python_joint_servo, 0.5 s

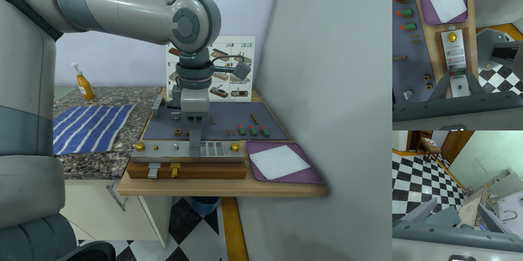R joints 147 -7 0 117 118 -75 36, -145 -2 443, -37 78 -51, 60 61 52, 128. L joints 131 38 -99 130 125 -83 20, 391 143 75, 0 0 -100, -92 -38 0, 48. Torso joints 528. Base. Head 22 39. Camera 132 34 349, 72 30 -63, 38 -92 0
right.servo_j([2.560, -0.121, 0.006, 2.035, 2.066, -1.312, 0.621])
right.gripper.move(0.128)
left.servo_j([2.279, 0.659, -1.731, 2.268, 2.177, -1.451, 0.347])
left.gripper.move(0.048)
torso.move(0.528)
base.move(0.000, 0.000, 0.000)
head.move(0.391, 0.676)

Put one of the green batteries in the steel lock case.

right.servo_j([2.556, -0.121, 0.006, 2.035, 2.066, -1.314, 0.619])
left.servo_j([2.257, 0.658, -1.742, 2.285, 2.147, -1.432, 0.360])
left.gripper.move(0.035)
